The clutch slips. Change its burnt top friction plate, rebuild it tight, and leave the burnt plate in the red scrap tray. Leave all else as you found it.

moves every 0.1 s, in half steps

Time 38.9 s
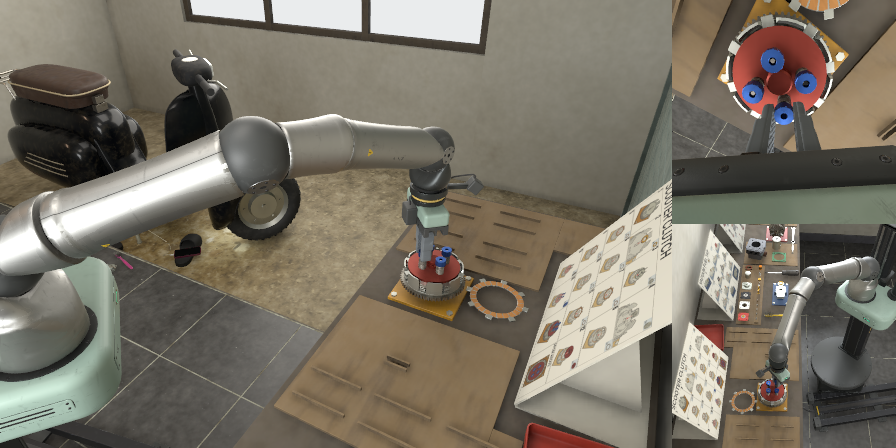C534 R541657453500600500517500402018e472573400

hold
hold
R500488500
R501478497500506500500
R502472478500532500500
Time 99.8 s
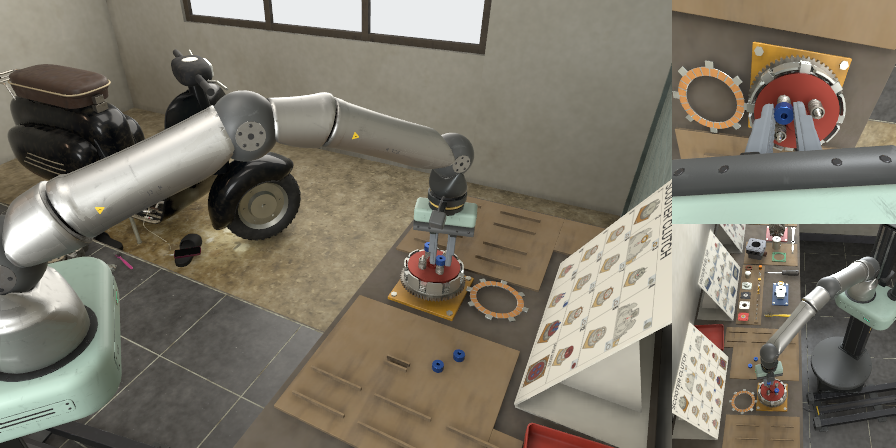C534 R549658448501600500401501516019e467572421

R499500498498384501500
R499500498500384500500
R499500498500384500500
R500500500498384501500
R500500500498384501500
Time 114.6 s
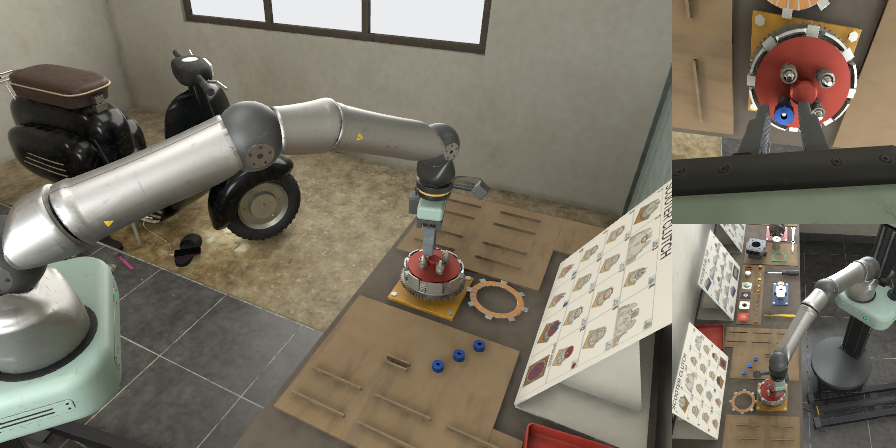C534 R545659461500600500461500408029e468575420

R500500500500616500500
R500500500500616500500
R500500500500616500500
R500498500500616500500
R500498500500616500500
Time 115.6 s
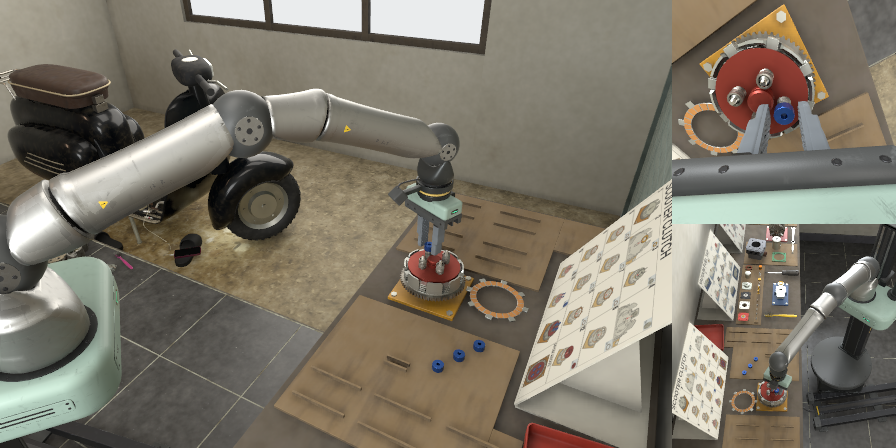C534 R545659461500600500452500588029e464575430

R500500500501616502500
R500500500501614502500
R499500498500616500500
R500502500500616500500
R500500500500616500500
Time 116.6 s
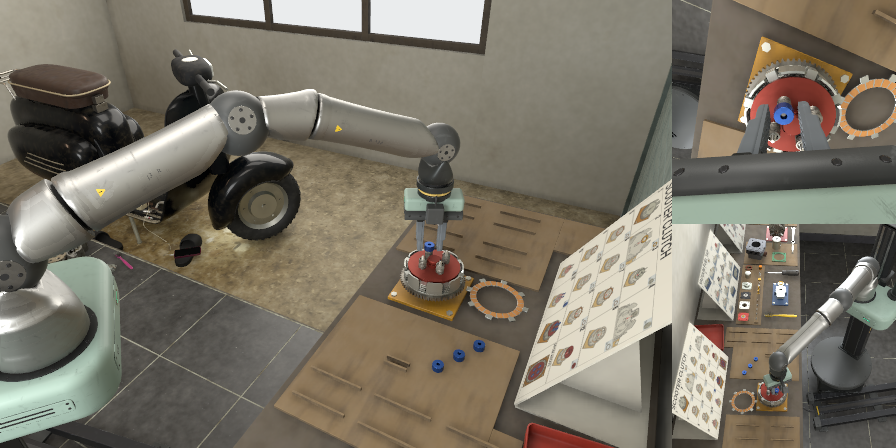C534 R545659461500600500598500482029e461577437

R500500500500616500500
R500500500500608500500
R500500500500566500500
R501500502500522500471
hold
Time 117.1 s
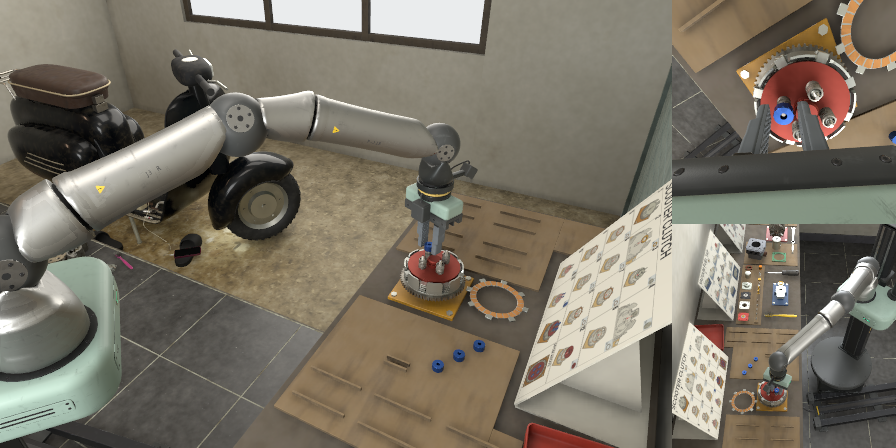C534 R546659461500600500560500420019e460579439

hold
hold
R500500500500490500500
R500500500500450500500
R500500500500406500500
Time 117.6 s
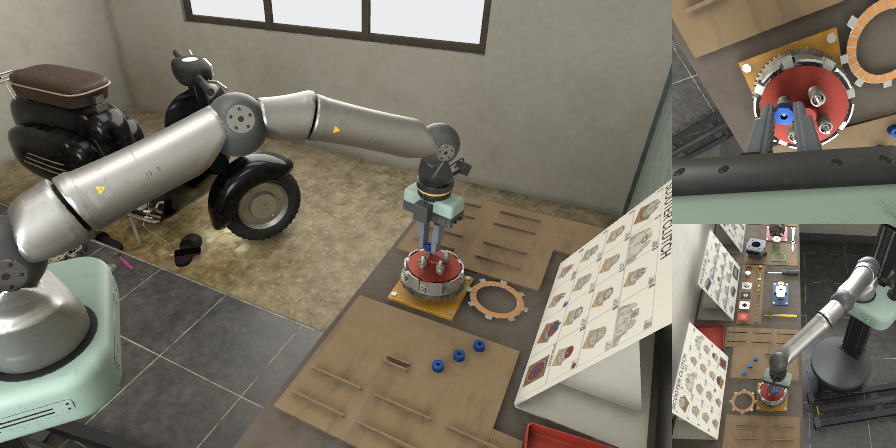C534 R546659461500600500572500431019e460579439

R500500500500388500500
R500500500500384500500
R500500500500384500500e503496494
R500500500500384500500
R500500500500384500500
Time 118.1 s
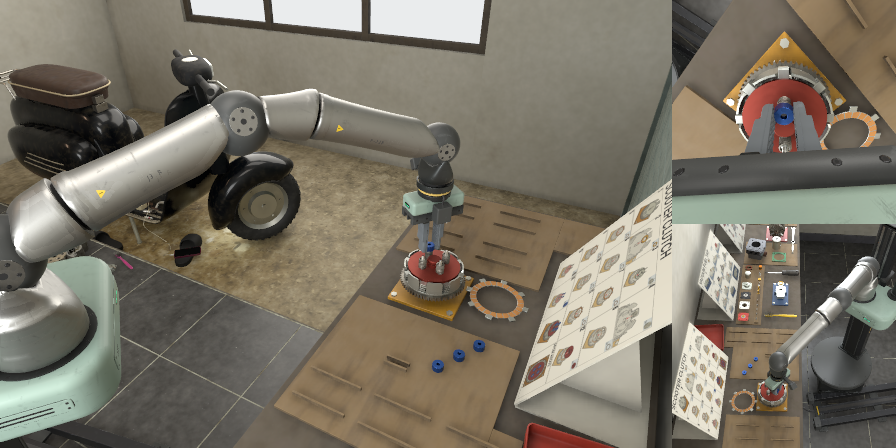C534 R545659461500600500590500544019e462577436

R500500500500384500500
R500500500500384500500
R500500500500384500500
R500500500500384500500
R500500500500384500500
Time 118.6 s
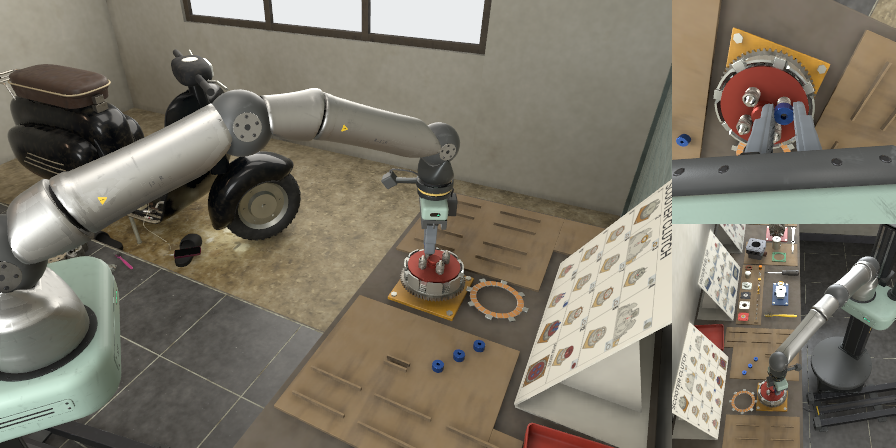C534 R545659461500600500498500600019e463575432

R500500500500384500500
R500500500500384500500
R500500500500384500500
R500500500500384500500
R500500500500384500500
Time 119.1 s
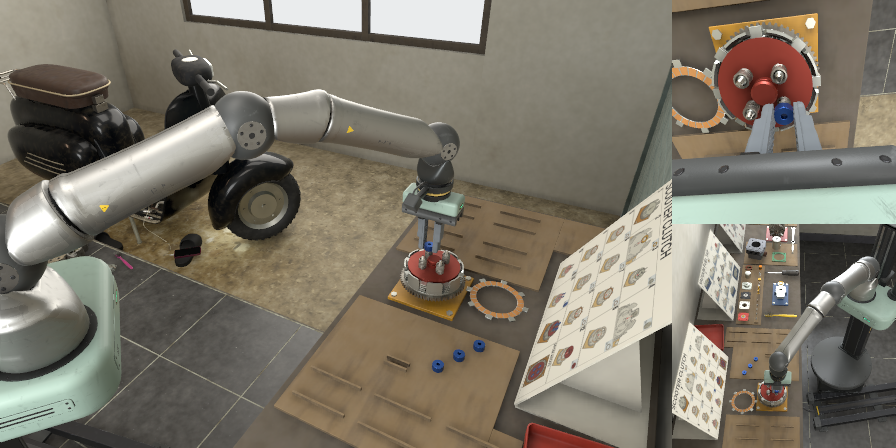C534 R545659461500600500409500542019e465574427

R500500500500384500500
R500500500500384500500
R500500500500384500500
R500500500500384500500
R500500500500384500500
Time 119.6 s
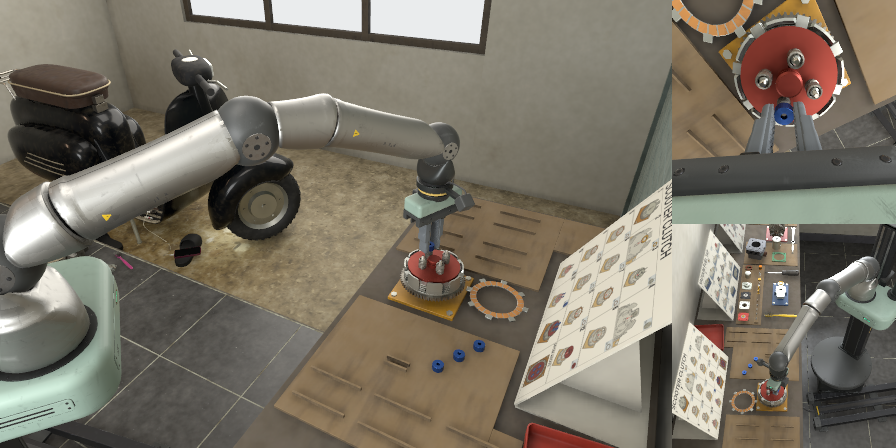C534 R545658461500600500423500436019e467574422

R500500500500384500500
R500500500500384500500
R500500500500384500500
R500500500500392500500
R500500500500434500500
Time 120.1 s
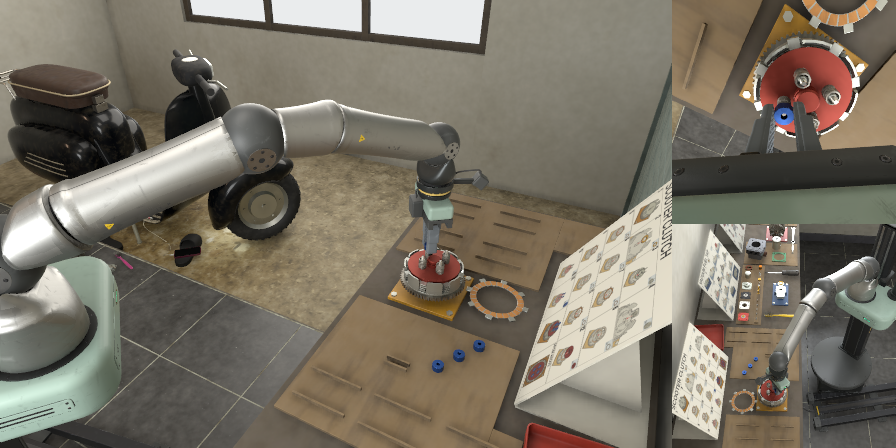C534 R546658461500600500516500401019e469575418

R500500500500478500500
hold
hold
R500500500500500500510
hold
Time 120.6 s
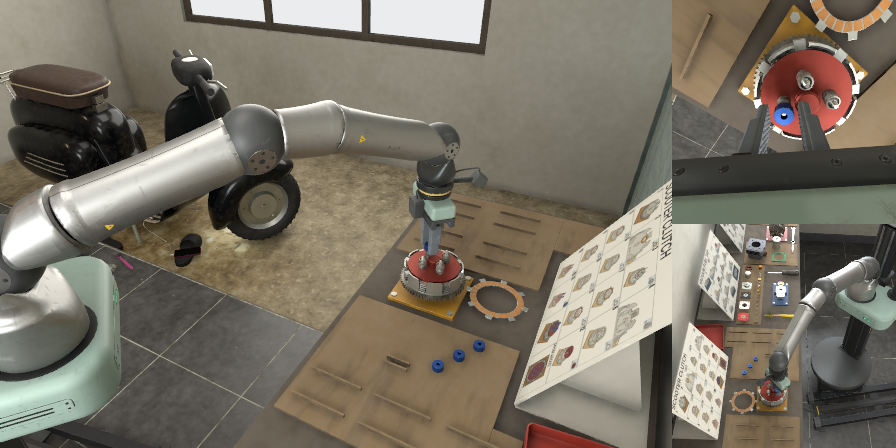C534 R546658461500600500521500402029e469576418

hold
hold
R500500500500528500500
R500500500500574500500
R498500501500606500500
R498500501500616500500e491494524
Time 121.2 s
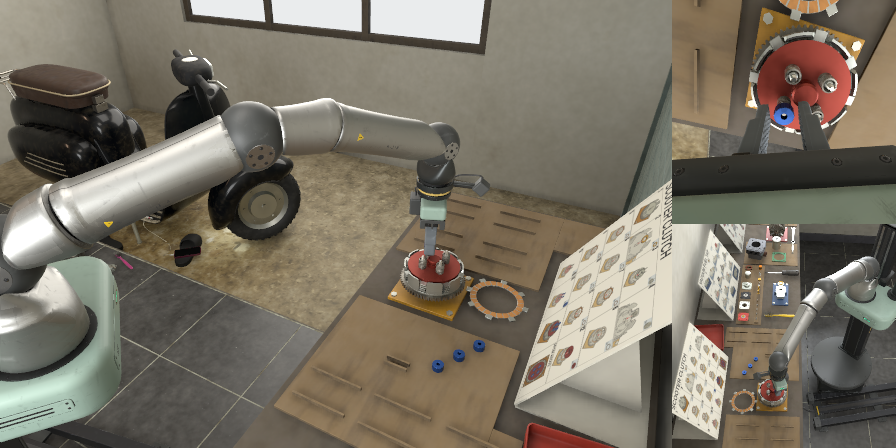C534 R545658461500600500472500404029e469575419

R500500500500616500500
R500500500500616500500
R502500499500616500500
R500500500500616500500
R500500500500616500500
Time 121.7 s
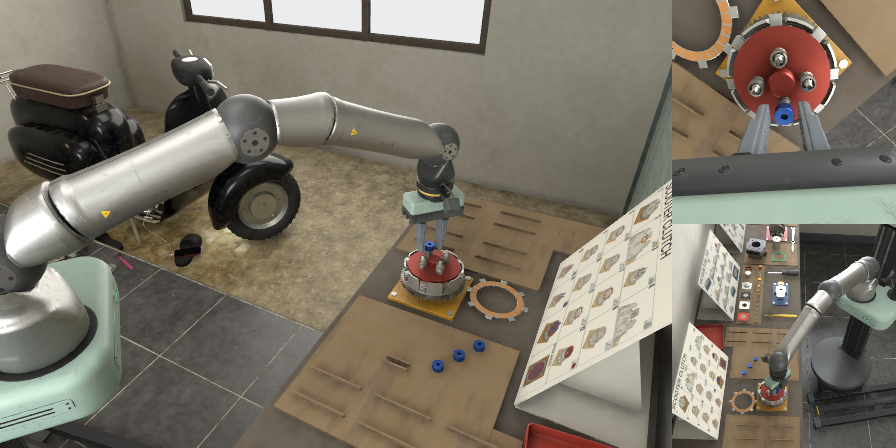C534 R545659461500600500401500484029e466574425

R500498500500616500500
R500500500501616502500
R500500500501616502500
R500500500500616500500
R498500501500616500500
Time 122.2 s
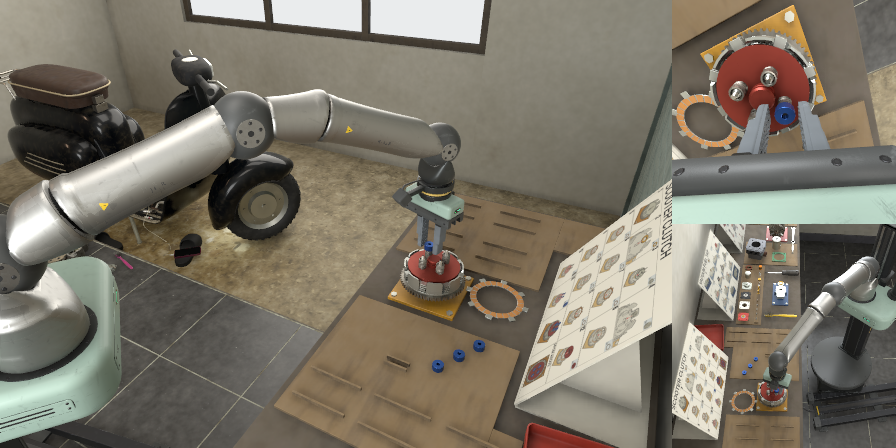C534 R546658461500600500443500582029e465574429

R500500500500616500500
R500500500500616500500
R500500500500616500500
R500500500500616500500
R500502500500616500500
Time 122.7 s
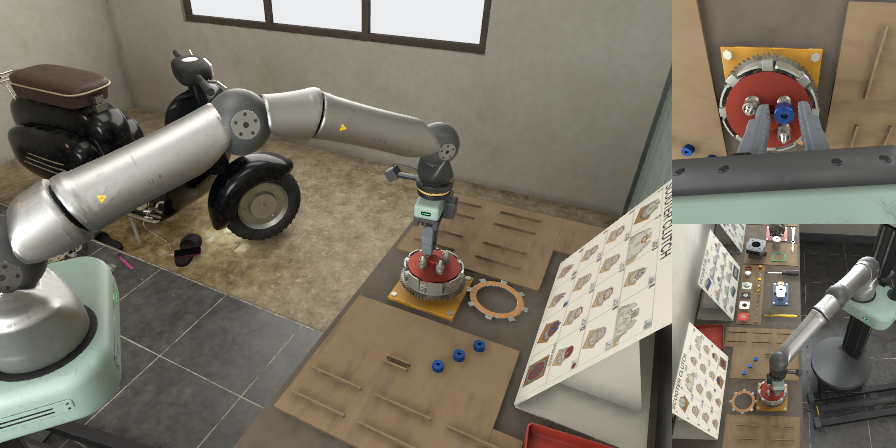C534 R546658461500600500550500587029e463575433

R500502500501614502500
R500500500501616502500
R500500500500616500500
R500500500500616500500
R500500500500616500500
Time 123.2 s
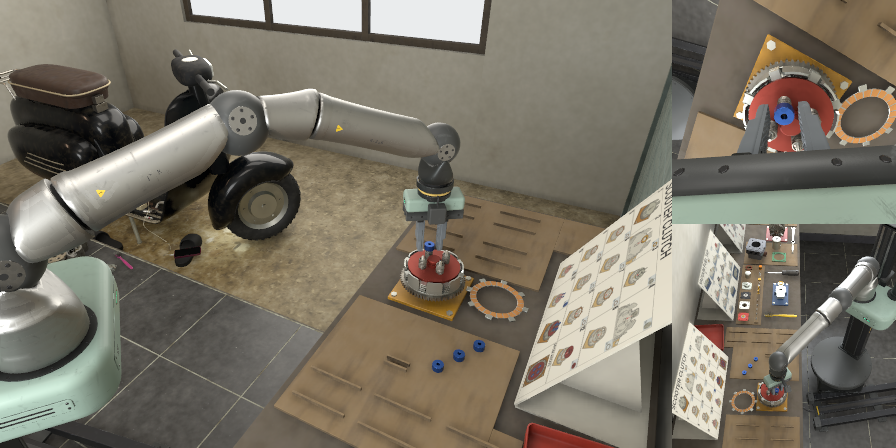C534 R545659461500600500600500493029e461577437

R500500500500616500500
R500500500500616500500e492512518
R500500500498590501500
R500500500500542500500
R500500500500510500471
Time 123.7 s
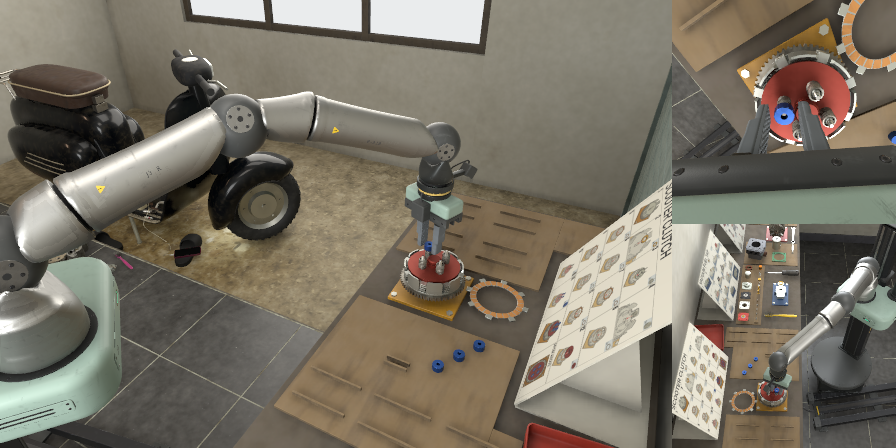C534 R545659461500600500560500420029e460579440

R500500500
hold
hold
R500500500500472500500
R500500500500424500500
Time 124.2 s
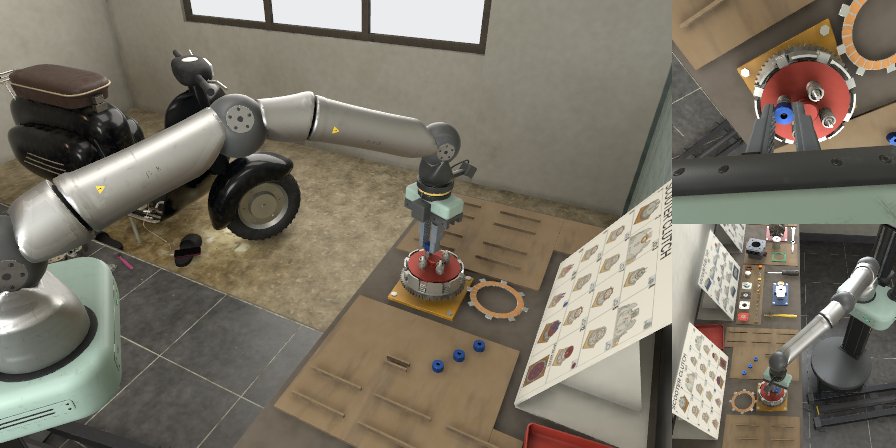C534 R545658461500600500562500422018e460579440

R500500500500394500500
R500500500502386499500
R500500500502384499500
R500500500500382500500
R500500500500384500500
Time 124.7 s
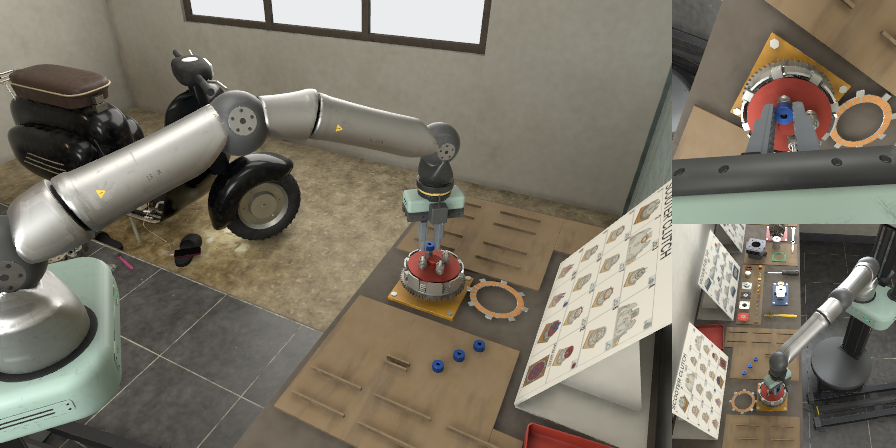C534 R545658461500600500597500523018e461577436

R500500500500384500500
R500500500500384500500
R500500500500384500500
R500500500500384500500
R500500500500384500500
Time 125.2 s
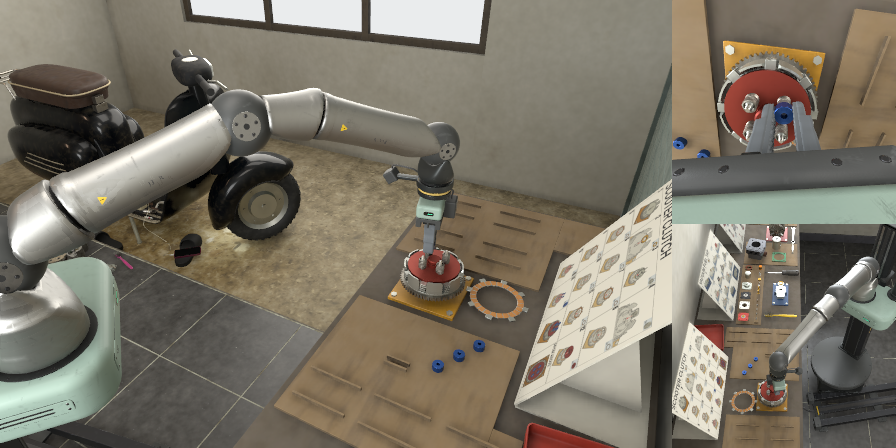C534 R545658461500600500532500595018e463575432

R500500500500384500500
R500500500500384500500
R500500500500384500500
R500500500500384500500e507500492
R500500500500384500500
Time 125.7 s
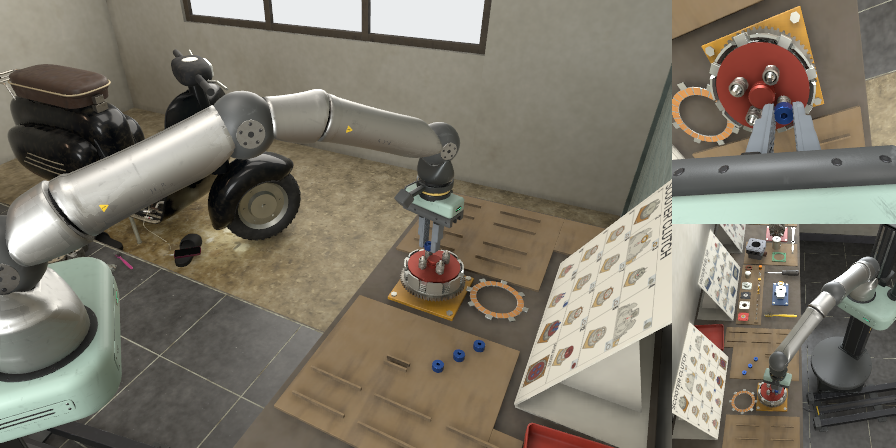C534 R545658461500600500421500561018e465574428

R500500500500384500500
R500500500500384500500
R500500500500384500500
R500500500500384500500
R500500500500384500500
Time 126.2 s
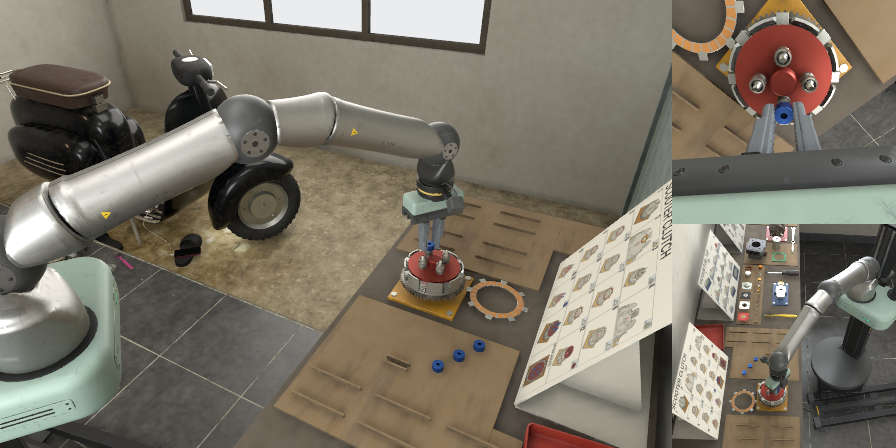C534 R545658461500600500406500465018e467574423

R500500500500384500500
R500500500500384500500
R500500500500384500500
R500500500500384500500
R500500500500412500500
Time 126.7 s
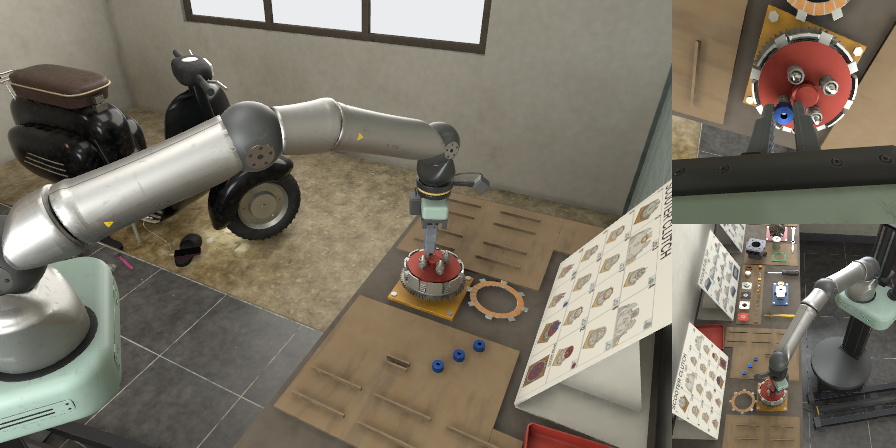C534 R545658461500600500502500400018e469575419

R500500500500458500500
hold
hold
R500500500500502500510
hold
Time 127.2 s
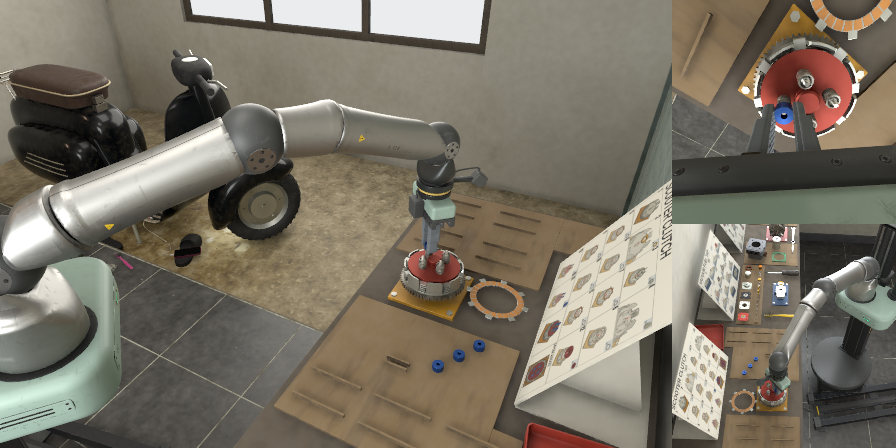C534 R545658461500600500520500402026e469576418

R500500500500500500500
hold
R500502500500508500500
R500502500500550500500
R500500500500594500500
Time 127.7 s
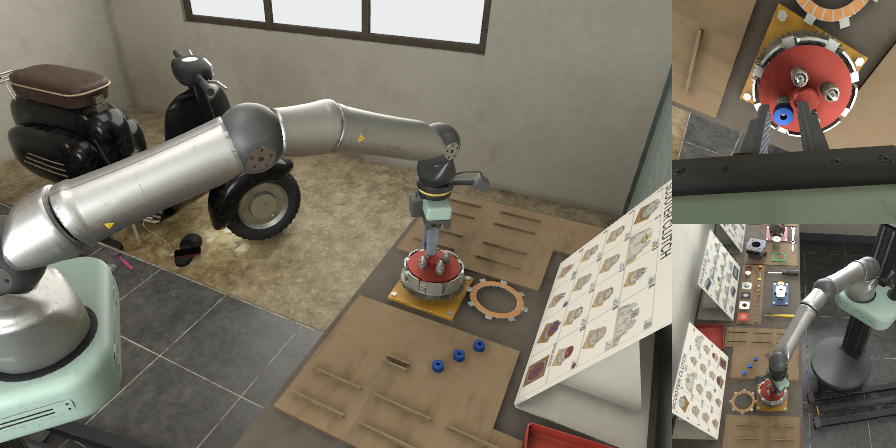C534 R545658461500600500494500400028e469576419

R501498502500612500500
R500500500500616500500
R500500500500616500500
R500498500500616500500
R500498500500616500500
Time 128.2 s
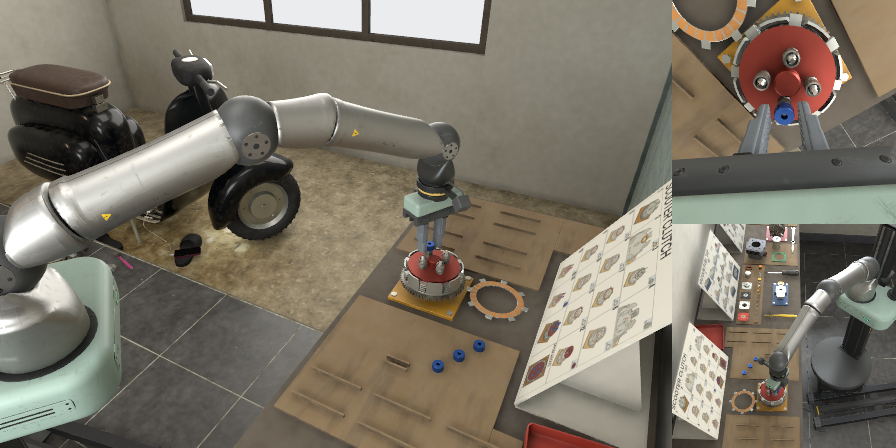C534 R545658461500600500407500463028e467574423

R500500500498616501500
R500500500500616500500
R500502500500616500500
R499500498500616500500
R500502500500616500500
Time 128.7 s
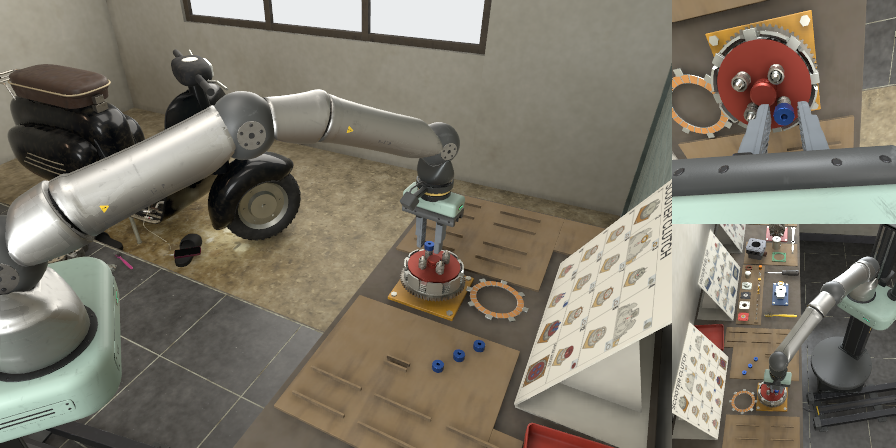C534 R545658461500600500426500567028e465574427

R500498500500616500500
R500500500501616502500
R500500500500616500500
R500500500500616500500e491504521
R498500501500616500500
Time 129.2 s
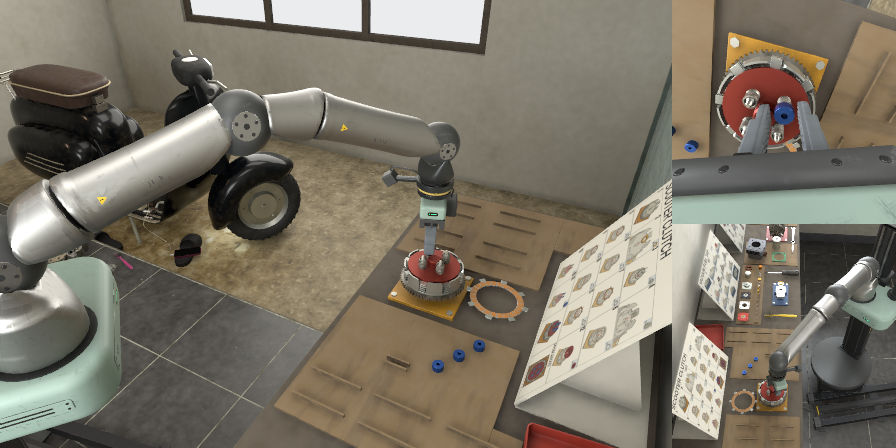C534 R545658461500600500529500596028e463575432

R500500500500614500500
R502500499500616500500
R500500500500616500500
R500502500500616500500
R500500500500616500500
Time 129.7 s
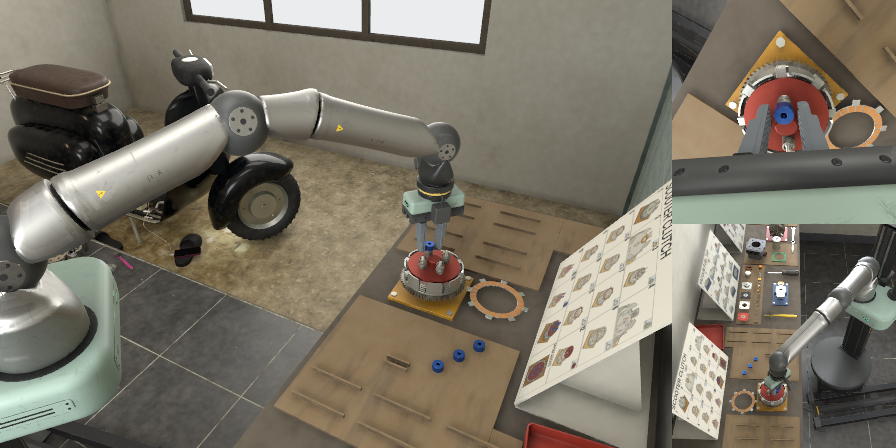C534 R545658461500600500599500515028e462577436

R500500500500616500500
R500500500500616500500
R500500500500616500500
R501500502500608500500
R500500500500566500500
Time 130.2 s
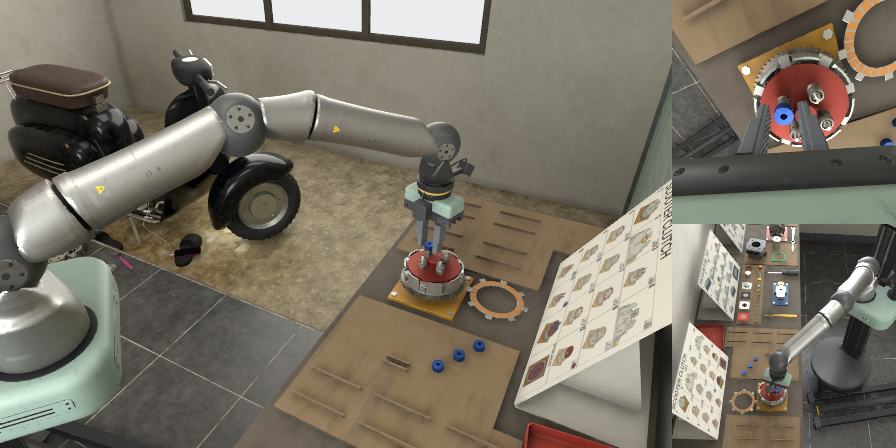C534 R546658461500600500563500422028e460579439

R500500500500522500472
hold
hold
hold
R500500500500492500500
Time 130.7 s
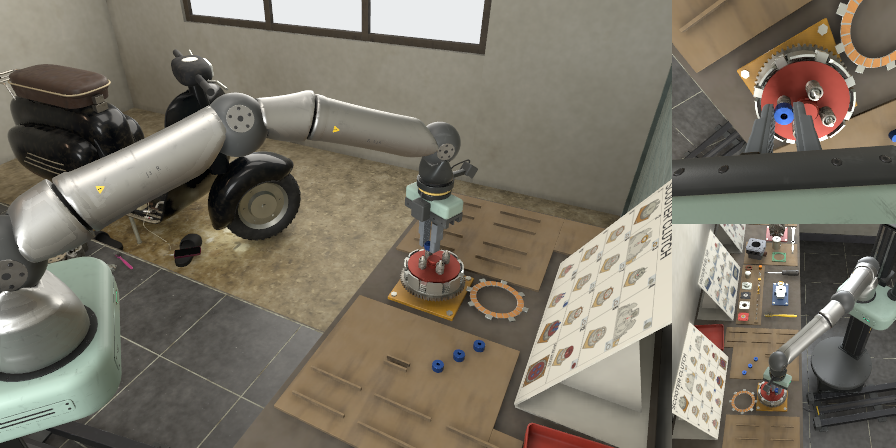C534 R545658461500600500560500420019e460579439

R500500500500450500500
R500500500500404500500
R500500500500388500500e501496495
R500500500500386500500
R500500500500384500500
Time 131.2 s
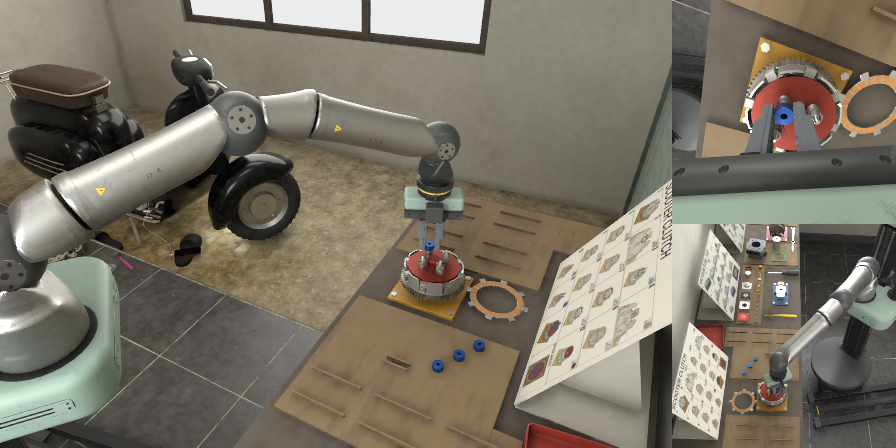C534 R545658461500600500600500501019e461578438

R500500500500384500500
R500500500500384500500
R500500500500384500500
R500500500500384500500
R500500500500384500500
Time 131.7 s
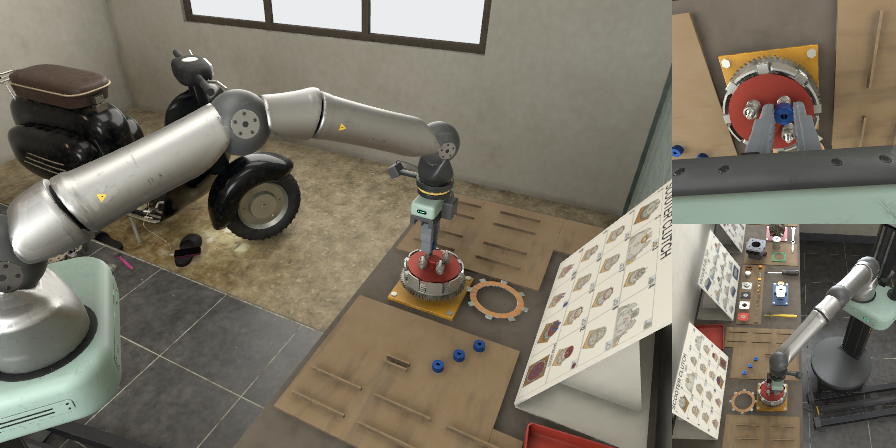C534 R545658461500600500542500591019e462576434

R500500500500384500500
R500500500501384502500
R500500500501384502500
R500500500500384500500
R500500500500384500500
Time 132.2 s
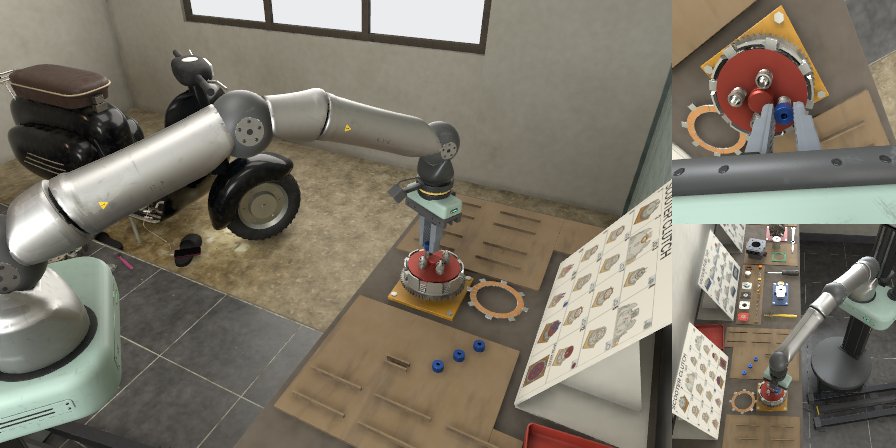C534 R545658461500600500446500584019e464574429

R500500500500384500500
R500500500500384500500
R500500500500384500500
R500500500500384500500
R500500500501384502500
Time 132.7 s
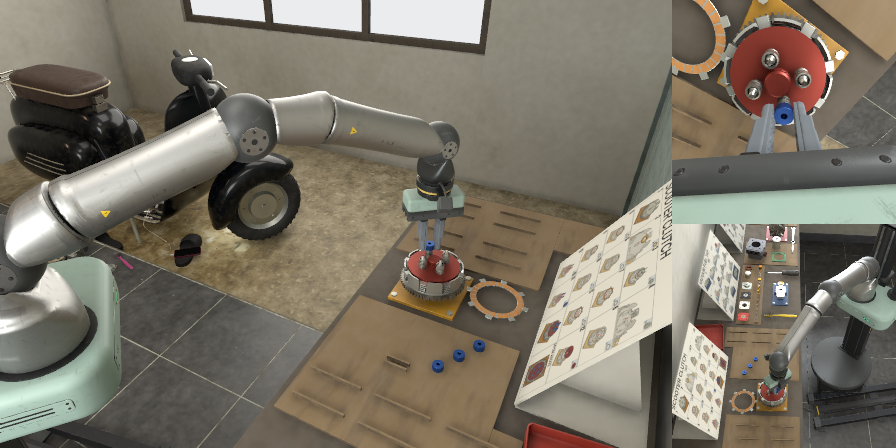C534 R545658461500600500401500487019e466574424

R500500500501384502500
R500500500500384500500
R500500500500384500500
R500500500500384500500
R500500500500384500500
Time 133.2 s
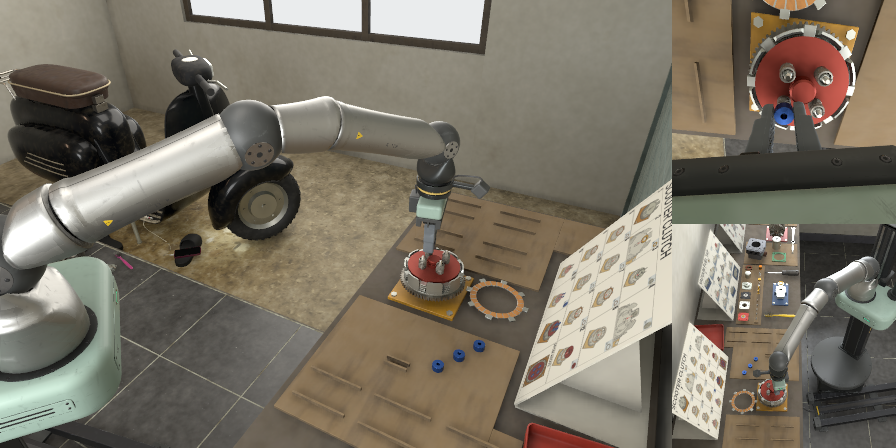C534 R546658461500600500469500405019e468575420

R500500500500392500500
R500500500500434500500
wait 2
R500500500500500500500
hold
R500500500500500500510
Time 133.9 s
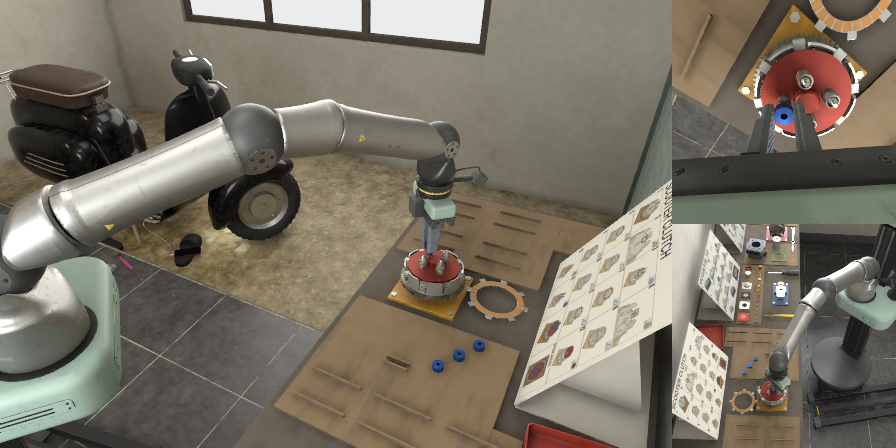C534 R546658461500600500521500402019e469575418

hold
hold
hold
R500500500500508500500
R500500500500550500500
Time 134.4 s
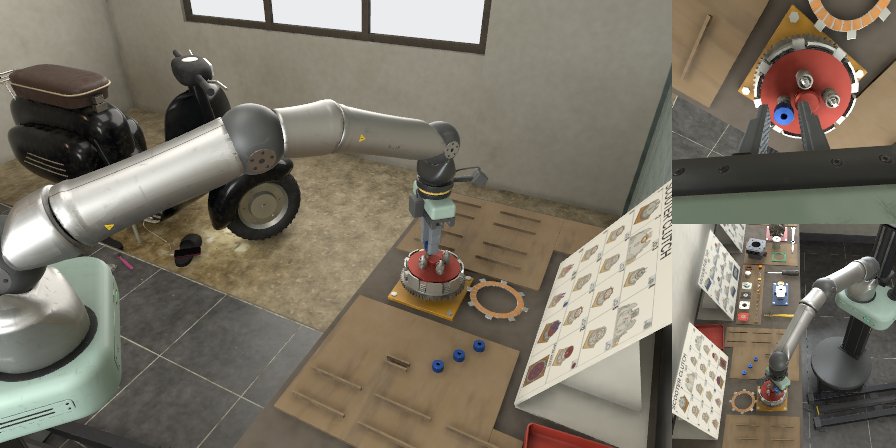C534 R546658461500600500518500402029e469575418

R500500500500594500500e492496518
R500500500500612500500
R500500500500614500500
R500500500500616500500
R500500500500616500500
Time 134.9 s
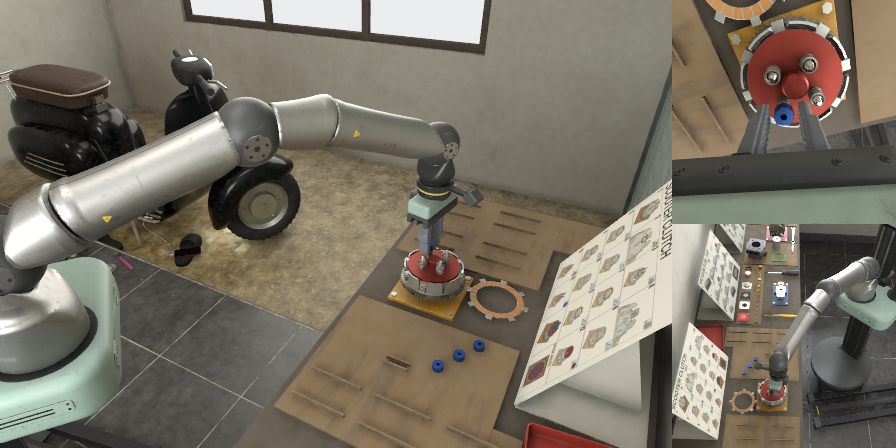C534 R546658461500600500425500433029e467574422

R498500501500616500500
R500500500500616500500
R500500500500616500500
R500500500501616502500
R500500500501616502500
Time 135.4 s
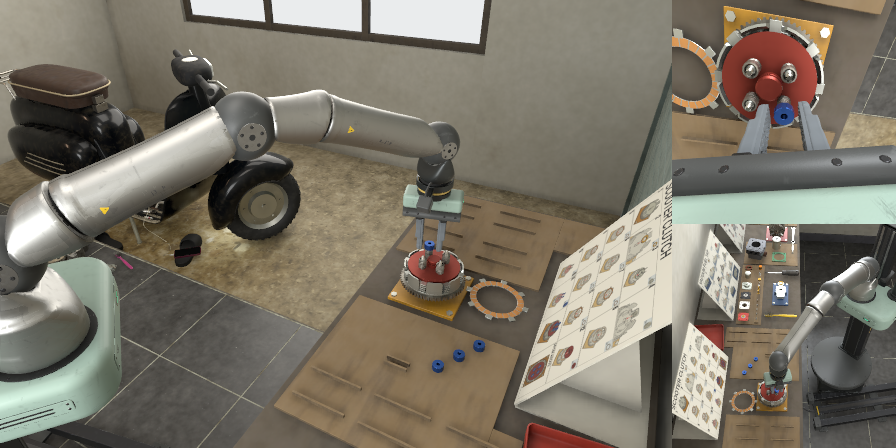C534 R545658461500600500404500528029e465574426

R500500500500606500500
R500500500500566500500
R500500500500522500471
hold
R500500500
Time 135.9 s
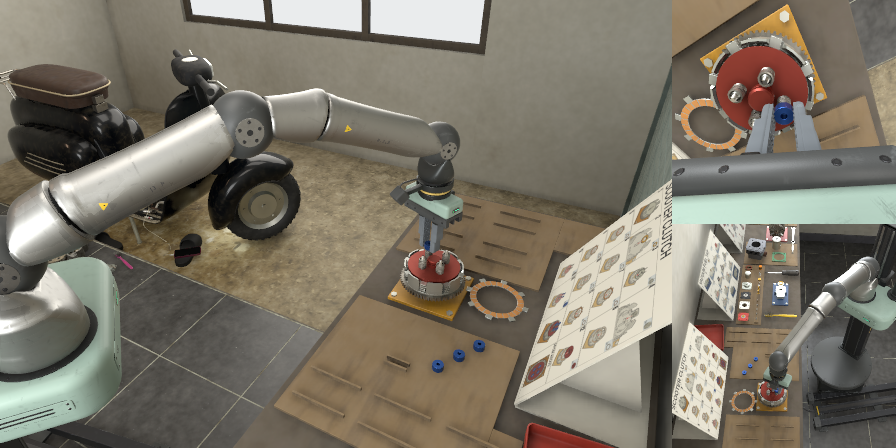C534 R545658461500600500439500579018e465574428

hold
R500500500500492500500
R500500500500450500500
R500500500500406500500
R500500500500388500500
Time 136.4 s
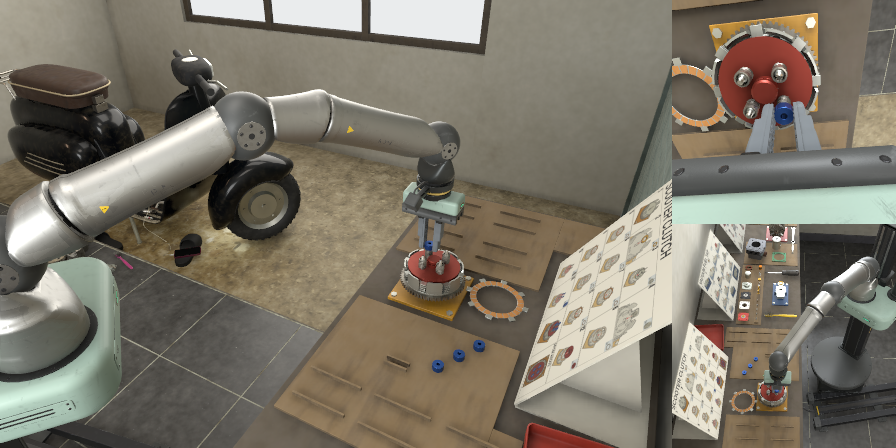C534 R545658461500600500409500541018e465574427

R500500500500384500500
R500500500500384500500
R500500500500386500500
R500500500500384500500
R500500500500384500500
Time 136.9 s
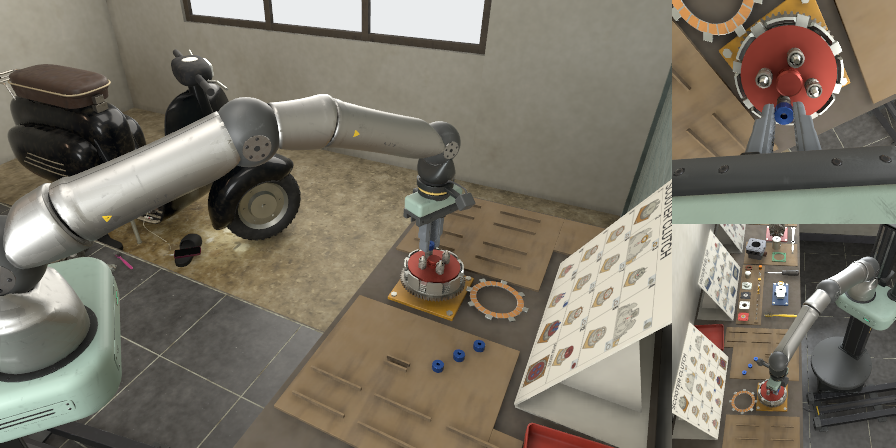C534 R545658461500600500423500436018e467575422

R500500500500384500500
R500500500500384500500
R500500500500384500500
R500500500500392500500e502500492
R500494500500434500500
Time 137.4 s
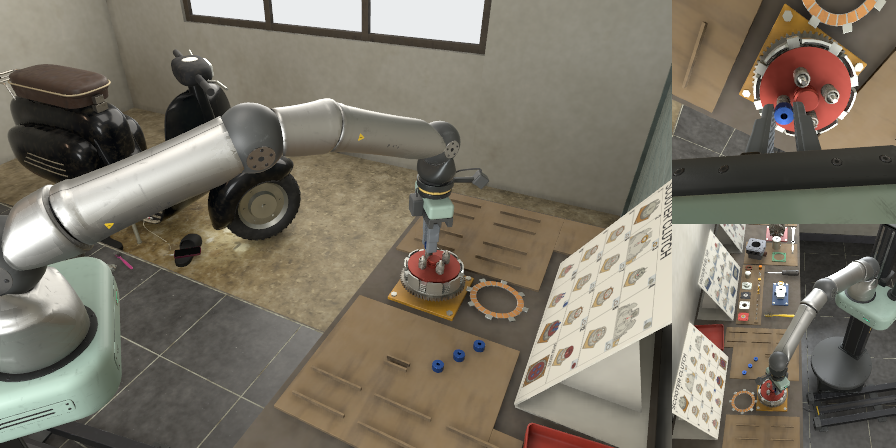C534 R545658461500600500517500401018e469576419

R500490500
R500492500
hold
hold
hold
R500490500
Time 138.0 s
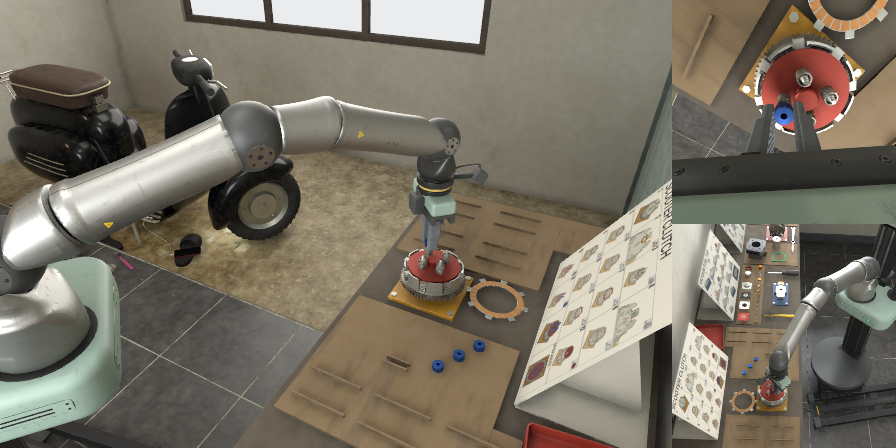C534 R545656461500600500520500402018e469575419

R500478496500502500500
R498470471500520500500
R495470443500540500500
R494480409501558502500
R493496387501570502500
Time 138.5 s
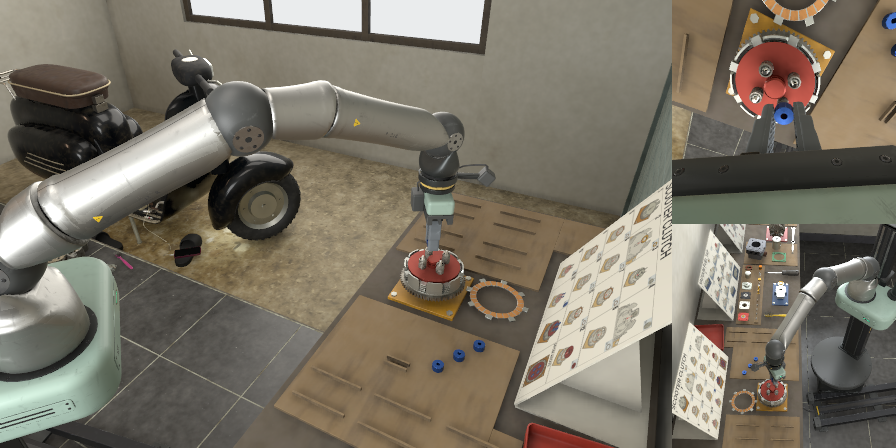C534 R545650449500600500492500400018e467564411

R492516378500576500500
R491532379500578500500
R491554388500578500500
R493570403500576500500
R495586431498572501500
